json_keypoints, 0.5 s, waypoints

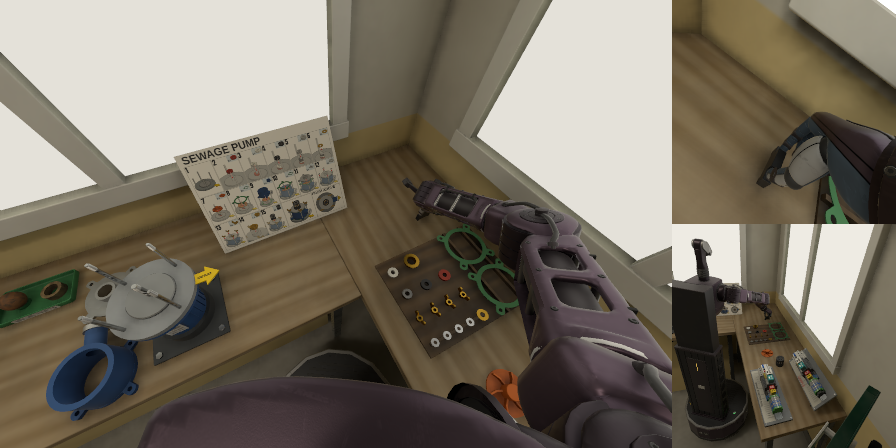R 624 -251 37, 14 10 -98, 56 -83 0, 13, tips 13 20 105, 13 55 106, 6 36 62, -8 34 55, -18 33 50. Base. Camera 122 4 667, 56 5 -83, 8 -100 0
{"arm": {"points": [607.3, -262.7, 155.1, 615.1, -237.1, 37.0, 633.5, -264.4, 36.9], "thumb": [12.5, 20.3, 105.2], "index": [12.5, 55.1, 106.1], "middle": [5.5, 36.5, 61.9], "ring": [-8.2, 34.0, 55.3], "little": [-17.6, 32.8, 49.7]}, "base": [0.0, 0.0, 0.000]}

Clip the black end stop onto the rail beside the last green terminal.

{"arm": {"points": [605.5, -263.0, 177.6, 616.7, -242.7, 59.5, 628.0, -259.2, 59.4], "thumb": [13.7, 38.2, 99.8], "index": [15.3, 37.8, 99.8], "middle": [5.6, 36.6, 56.5], "ring": [-8.1, 33.9, 50.9], "little": [-16.8, 32.8, 46.0]}, "base": [-0.1, 0.0, 0.000]}
